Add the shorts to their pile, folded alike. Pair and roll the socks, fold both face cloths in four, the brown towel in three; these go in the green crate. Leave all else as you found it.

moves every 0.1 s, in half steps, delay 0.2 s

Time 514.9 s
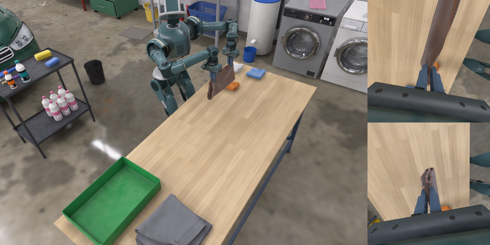C544 R535765630502600498420503559007e463729613 L570764674503600499420503559008e579724748

hold
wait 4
B500498500
B500497500
B500495500
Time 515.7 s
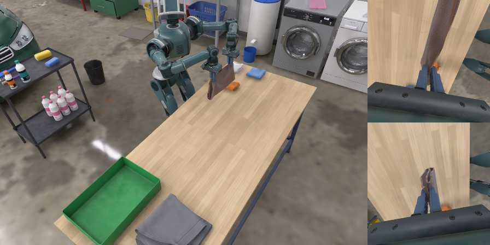C544 R535765630502600498420503559007e463729613 L570764674503600499420503559008e579724748

B500494500
B500492500
B500491500
B500490500
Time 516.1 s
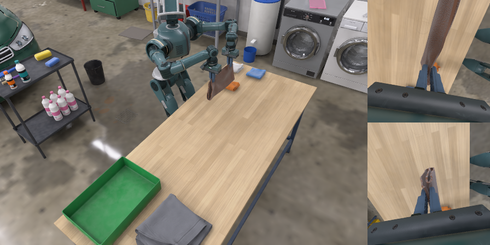C544 R534765628502600498420503559007e461729611 L568764672503600499420503559008e577724746

B500488500
B501487500
B501485500
R500500500 B500484500
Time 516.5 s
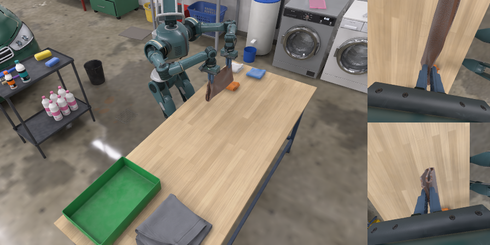C544 R531765625502600498420503559007e459729608 L566764669503600499420503559008e575724743

B500483500
B500482500
B500480500
B500478500
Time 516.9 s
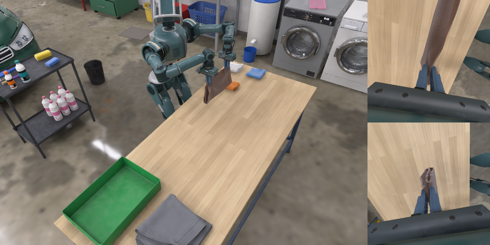C544 R527765619502600498420503559007e455729602 L562764663503600499420503559008e571724737

B501477500
B501476500
B500475500
B500474500
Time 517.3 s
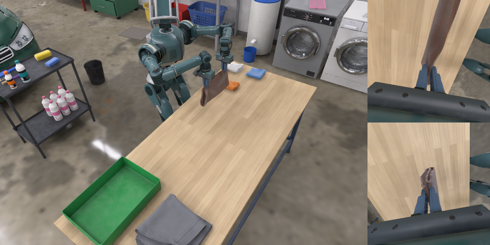C544 R521765611502600498420503559007e448729593 L556764655503600499420503559008e564724727

B500472500
B501472500
B501470500
B501469500
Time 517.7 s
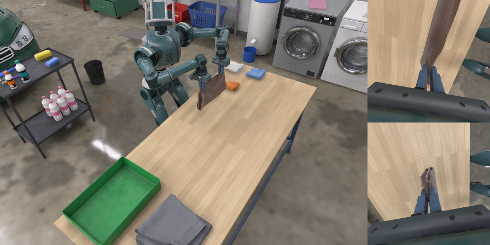C544 R515765603502600498420503559007e443729586 L550764647503600499420503559008e559724721

B500468500
B500468500
B500467500
B501466500
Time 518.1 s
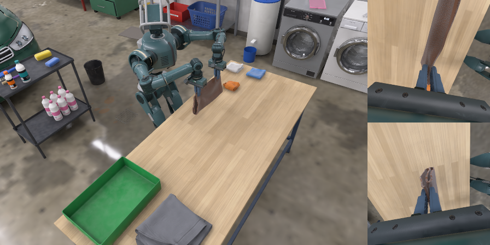C544 R507765592502600498420503559007e435729575 L542764636503600499420503559008e551724710

B501465499
B501464499
B500463500
B500463500
